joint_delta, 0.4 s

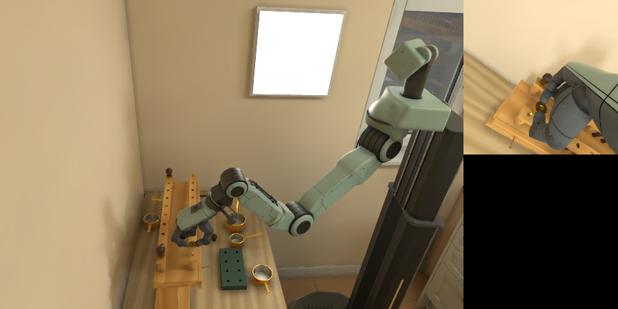R joints -30 48 90 -13 -102 14, 706 328 351, 0 -1 -100, 99 16 0, 8, tips 22 37 129, 24 73 130, 8 54 76, -13 51 67. Torso joints 667. Base. Camera 571 1096 1147, 3 -86 -51, -100 -7 5

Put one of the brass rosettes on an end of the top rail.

R499485500504518505492t501511495i502490495m500500501r500500500 B500500500
